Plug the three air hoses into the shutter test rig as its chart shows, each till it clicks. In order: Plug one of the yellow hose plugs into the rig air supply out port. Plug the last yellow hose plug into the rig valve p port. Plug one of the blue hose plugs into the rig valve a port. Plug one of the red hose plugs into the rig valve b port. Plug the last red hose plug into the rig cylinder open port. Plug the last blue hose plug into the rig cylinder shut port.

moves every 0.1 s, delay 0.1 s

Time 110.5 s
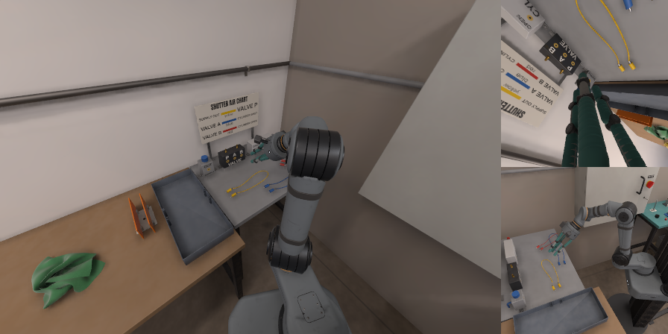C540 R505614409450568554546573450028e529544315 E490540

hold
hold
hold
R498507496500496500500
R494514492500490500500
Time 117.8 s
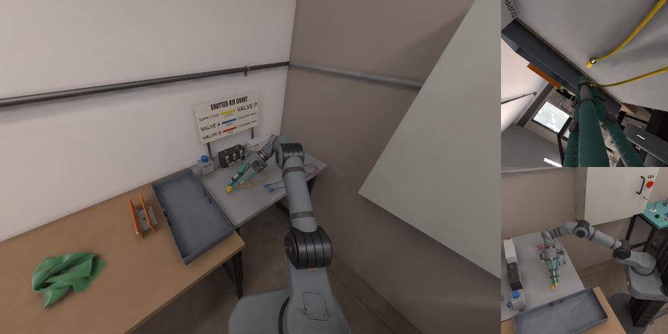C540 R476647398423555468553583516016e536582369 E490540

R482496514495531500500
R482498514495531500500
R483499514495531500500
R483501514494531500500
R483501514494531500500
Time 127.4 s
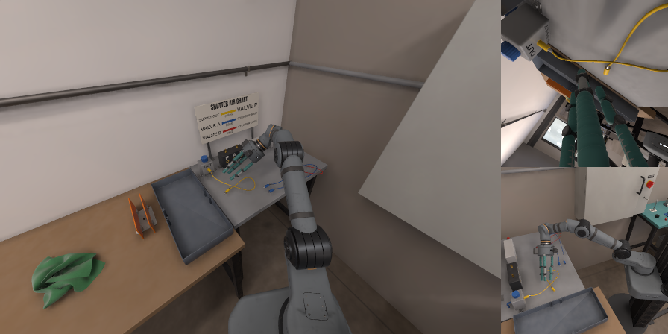C540 R477641408430565470560576524043e534590372 E490540

R507508488501491500500
R502507491
R500504495
hold
hold
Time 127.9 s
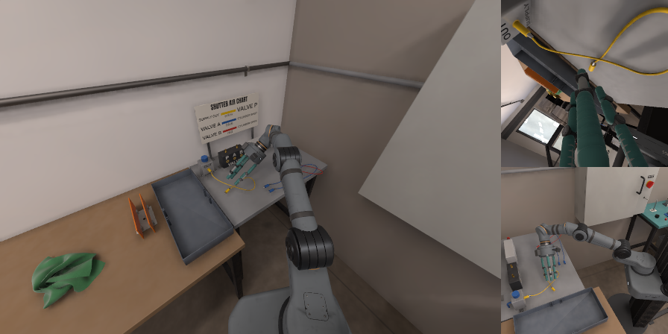C540 R479644403434565463557576533043e534591372 E490540

hold
R494506497
R489513493
R485518491
R485521491500500499500
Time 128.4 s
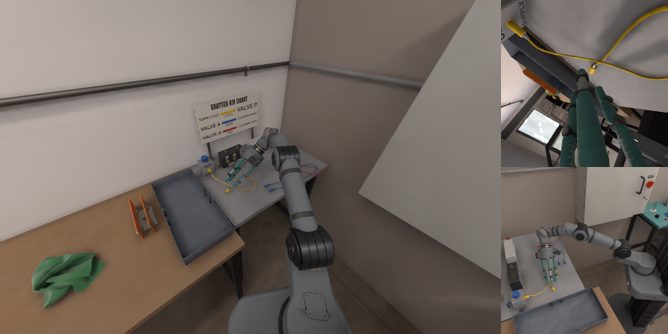C540 R476649401434565463557576533043e532589372 E490540

R488521493
R493518496
R497513498500501500500
R499508499500501500492
R500504500
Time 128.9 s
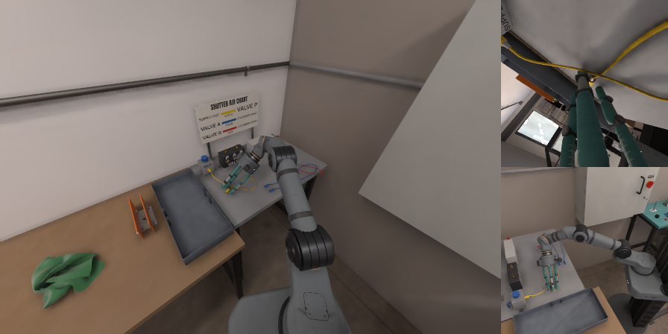C540 R472657399434565463557576532041e530590372 E490540

R501504501500500499485
R500504501
R500503500500499500469
R501503499
R500503500
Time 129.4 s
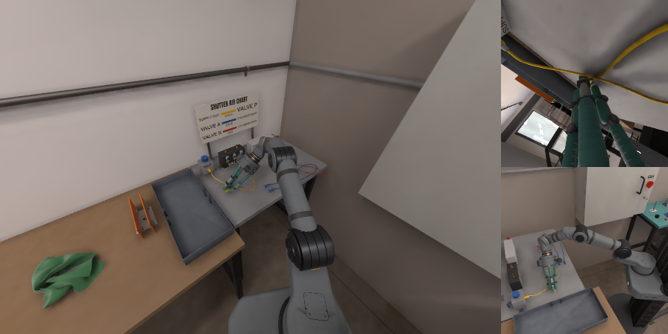C540 R472658399434566463557575533019e530591372 E490540

hold
hold
hold
hold
hold
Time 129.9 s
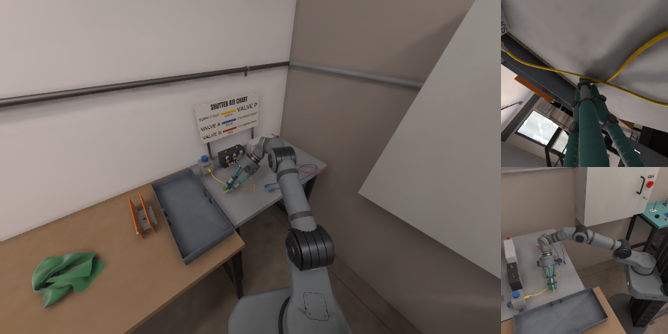C540 R472658399434566463557576532016e530591372 E490540

hold
hold
hold
hold
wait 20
R500494500500503499500
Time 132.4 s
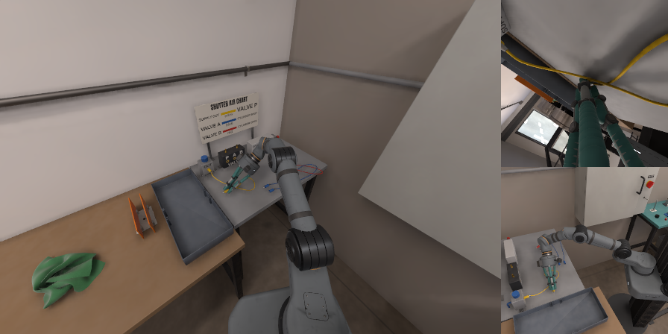C540 R472658399434565463557576532016e530591372 E490540

R500486501500507499500
R500483501500515500500
R501486500500524500500
R503490501500530500500
R504493502500531500500
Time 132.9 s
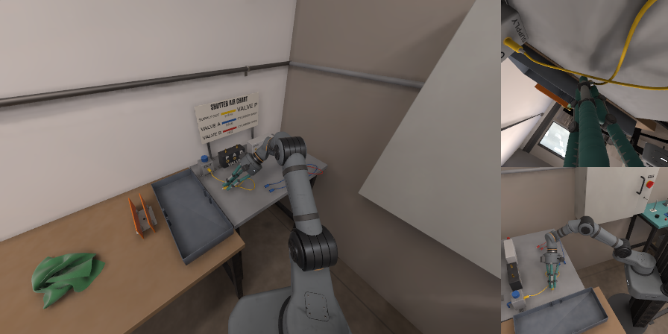C540 R472651399425565486564576512016e535571361 E490540

R505500502500529499500
R504507501500526499500
R502512500500520499500
R501514499499514499500
R501513500499507499500
